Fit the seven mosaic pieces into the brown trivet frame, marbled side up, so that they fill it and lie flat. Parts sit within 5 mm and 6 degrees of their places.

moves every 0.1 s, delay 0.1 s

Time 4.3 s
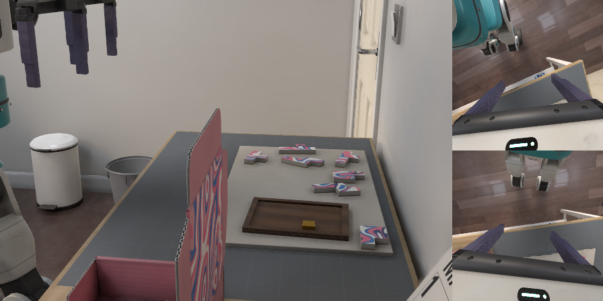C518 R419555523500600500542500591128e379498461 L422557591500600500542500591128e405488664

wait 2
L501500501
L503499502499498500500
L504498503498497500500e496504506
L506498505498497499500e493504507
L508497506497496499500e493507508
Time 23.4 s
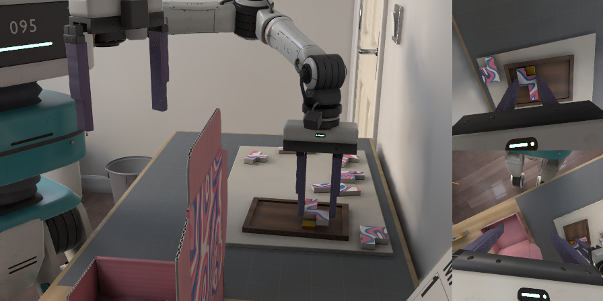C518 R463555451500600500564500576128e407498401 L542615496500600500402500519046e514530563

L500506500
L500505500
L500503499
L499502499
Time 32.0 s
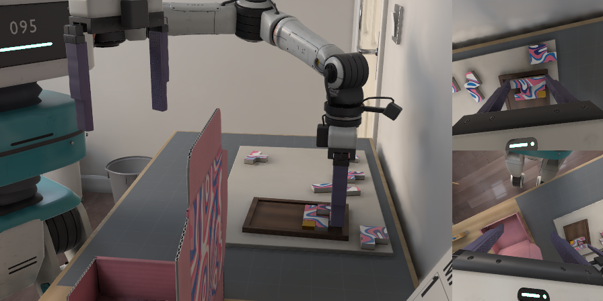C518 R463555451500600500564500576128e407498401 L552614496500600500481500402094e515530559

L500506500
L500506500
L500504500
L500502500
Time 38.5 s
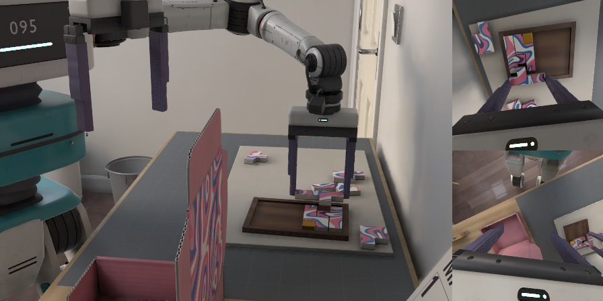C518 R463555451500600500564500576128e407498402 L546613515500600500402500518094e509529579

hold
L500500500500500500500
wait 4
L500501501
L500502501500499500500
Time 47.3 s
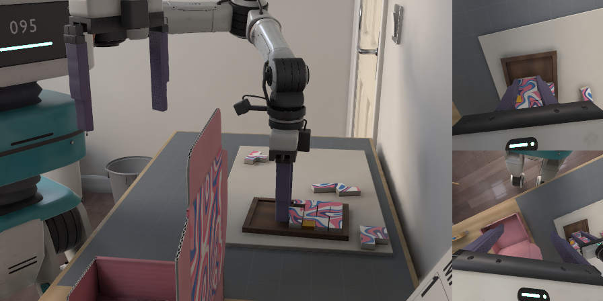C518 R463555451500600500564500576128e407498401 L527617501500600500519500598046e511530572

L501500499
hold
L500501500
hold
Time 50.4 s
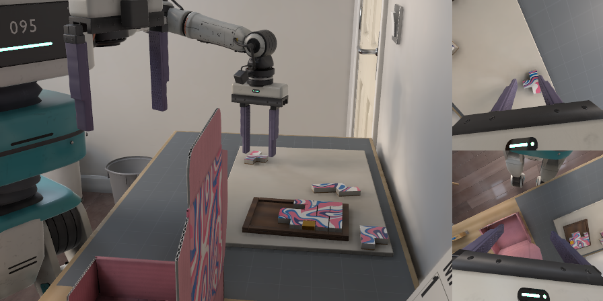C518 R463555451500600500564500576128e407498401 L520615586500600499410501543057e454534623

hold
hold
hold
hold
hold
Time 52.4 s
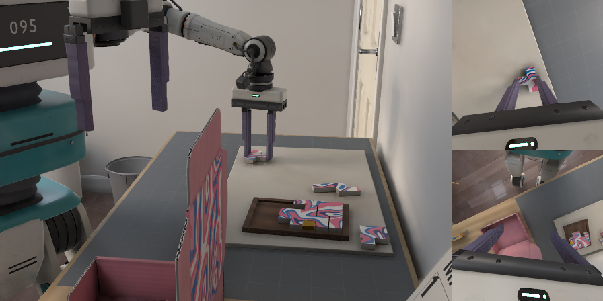C518 R463555451500600500564500576128e407498401 L520619590500600500407500537046e454534623

L500487488500493501500e504504499
L500487470501484500500
L500489452501475500500
L500494438500468500500
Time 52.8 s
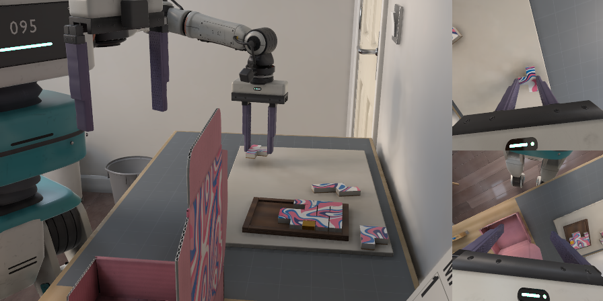C518 R463555451500600500564500576128e407498401 L520613584500600500403500524046e456534622

L500497431499463500500
L500499428499461500500
L499500427499460500500
L499500427499460500500
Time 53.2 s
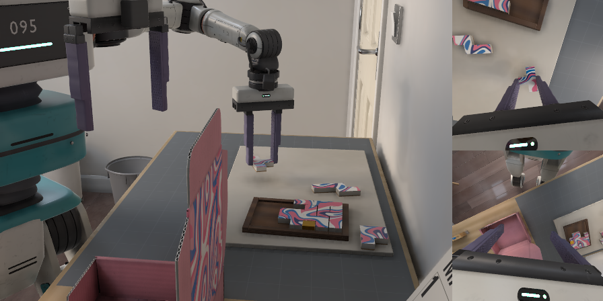C518 R463555451500600500564500576128e407498401 L520611554500600501404500471046e477532614

L500500427499460500500
Re500500500 L501501427499460499500e550491444
L500503429500461499500
L501503435499464499500
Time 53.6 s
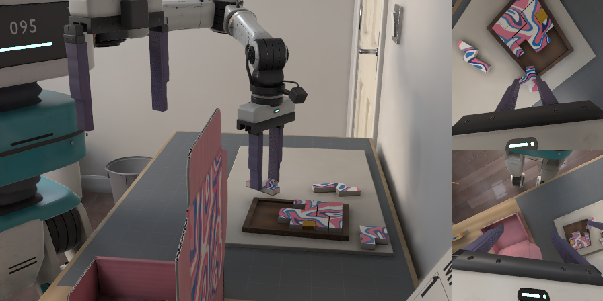C518 R463555451500600500564500576128e407498402 L519611526499600501432500427046e501529592

L500505445499470500500
L500503464499480500500
L500501482499489500500
L501500493
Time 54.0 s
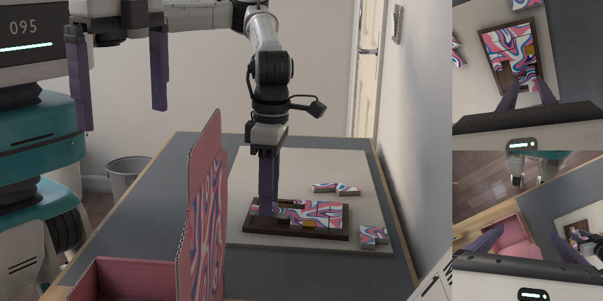C518 R463555451500600500564500576128e407498402 L519613498499600501477501403046e512528570

hold
hold
hold
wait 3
L500501500500500499500
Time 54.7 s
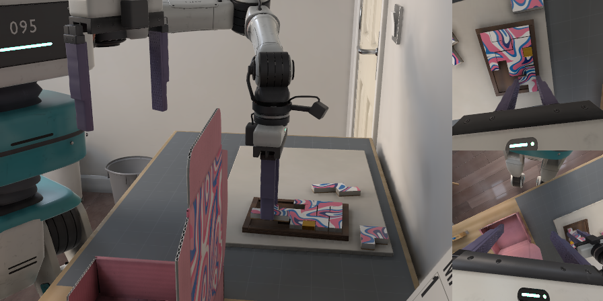C518 R463555451500600500564500576128e407498401 L519613496499600500481500402046e512528569

hold
L500502500500501500500
L500503500
L500505500
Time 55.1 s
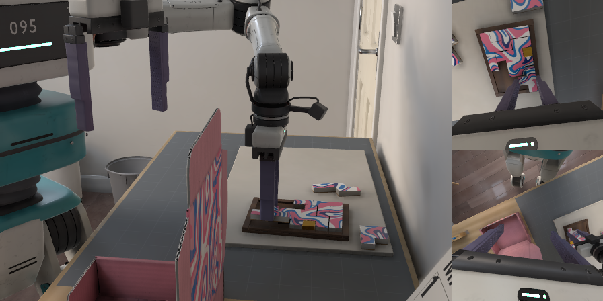C518 R463555451500600500564500576128e407498401 L519614496500600500480500402046e512528569

L500507500
L500507501
L500505500
L500503500
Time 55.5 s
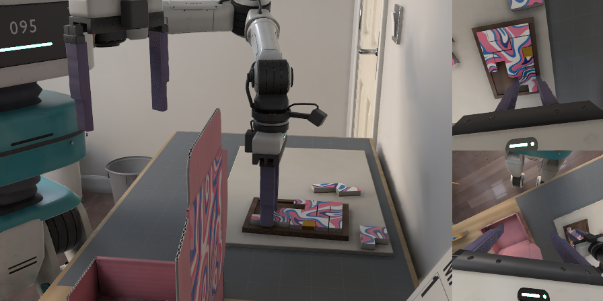C518 R463555451500600500564500576128e407498401 L519617497500600500480500402046e512529569

hold
hold
L500501500
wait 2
L500500500500500500510
L500500500500500500506
hold
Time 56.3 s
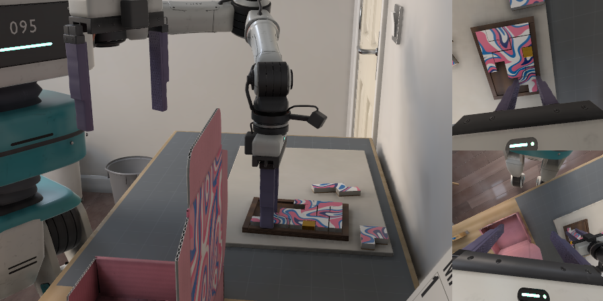C518 R463555451500600500564500576128e407498401 L519618496500600500480500402046e512530568

hold
hold
L500496500
L501491500
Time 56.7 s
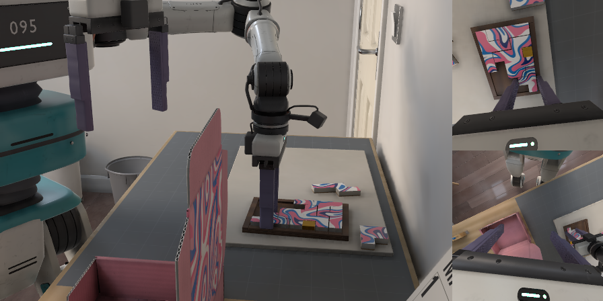C518 R463555451500600500564500576128e407498401 L519618496500600500480500402052e512530568

L503488503500499500500
L507487509500498500481
L517487521500496500500
L527490533500493500500
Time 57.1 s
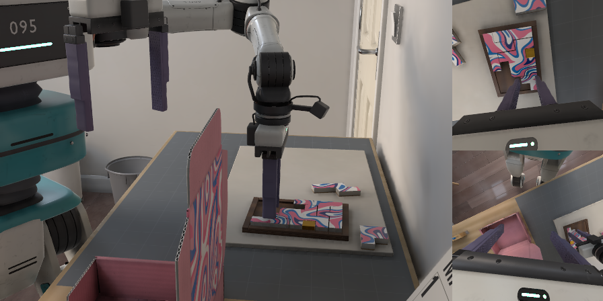C518 R463555451500600500564500576128e407498401 L521613498500600500481500402033e512528571

L535498543500491500500e487498529
L540506549500490500500
L542509551500490500500
L541509551501490500500
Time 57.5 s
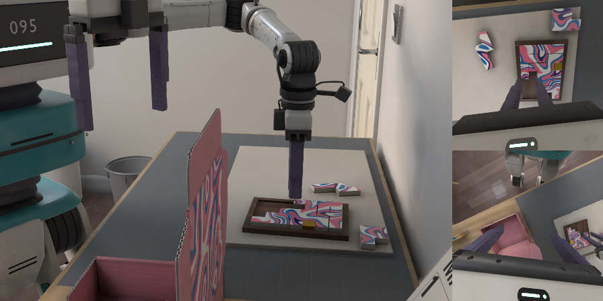C518 R463555451500600500564500576128e407498401 L536612516500600499494499400033e506528584

L537507546501490500500
L532505538500492499500
L521504525500495499500
L510502512
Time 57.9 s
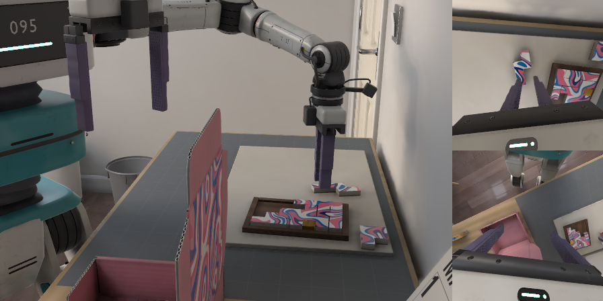C518 R463555451500600500564500576128e407498401 L552615536499600499508499400033e502530590

L504500504501499499500
hold
hold
hold
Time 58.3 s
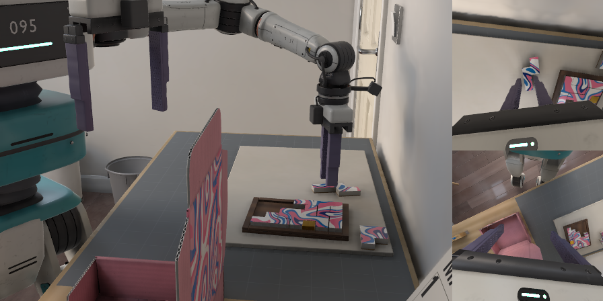C518 R463555451500600500564500576128e407498401 L555615540500600500511500401033e502530590

hold
L500502500
L500505500
L500507500
L499508500
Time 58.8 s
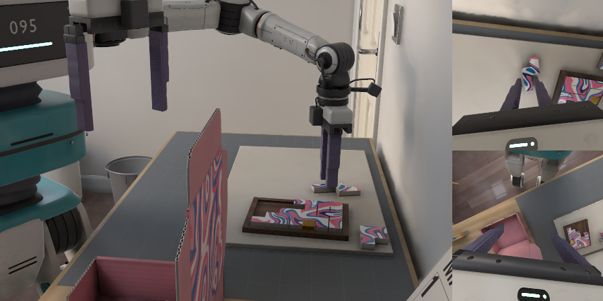C518 R463555451500600500564500576128e407498401 L555616540500600500511500401033e502530590

L500507500
L500504500500500500484
hold
hold
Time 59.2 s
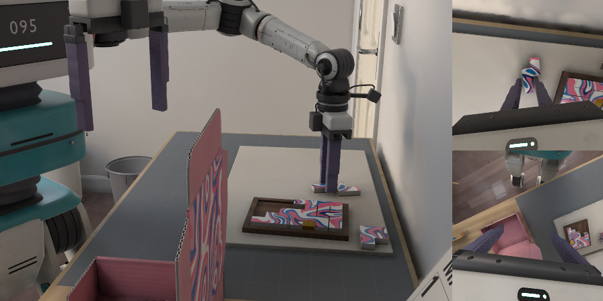C518 R463555451500600500564500576128e407498401 L555619540500600500511500401033e503531590

L500500500
hold
L500496500
L500491500
L497488497500501500500
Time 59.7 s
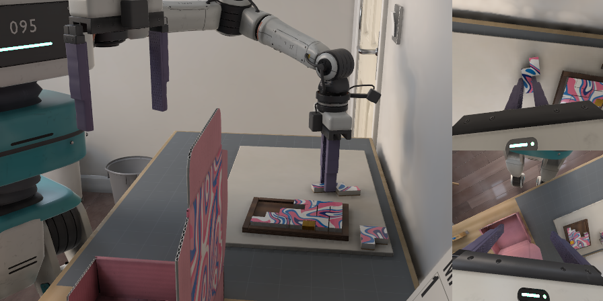C518 R463555451500600500564500576128e407498401 L555619540500600500511500401022e503531590

L492487493500503500500
L480487485500506500500
L468489477500509500500
L458494470500511501500
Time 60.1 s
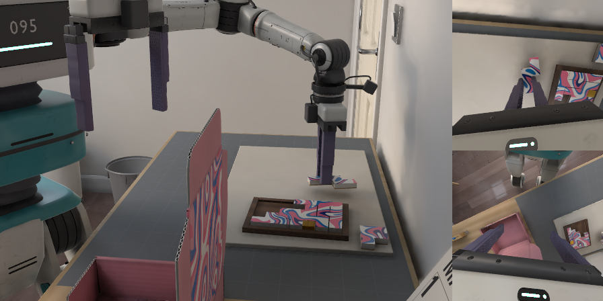C518 R463555451500600500564500576128e407498401 L552614537500600500508500400022e501530591

Re500500500 L453500466500513501500e504496495
L456504467500513501500
L463504472499510501500
L475504482499507501500
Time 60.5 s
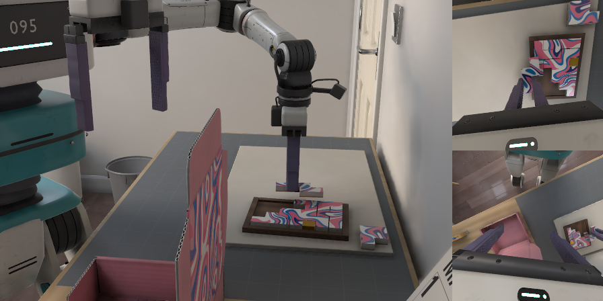C518 R463555451500600500564500576128e407498401 L533612524501600501489501401022e503529590

L487502491
L495501496
hold
L500500500500501500500
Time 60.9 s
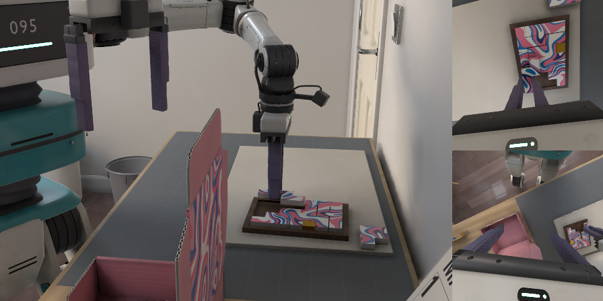C518 R463555451500600500564500576128e407498401 L524613517500600500481500402022e504529588

hold
L500500501500500500500
hold
hold
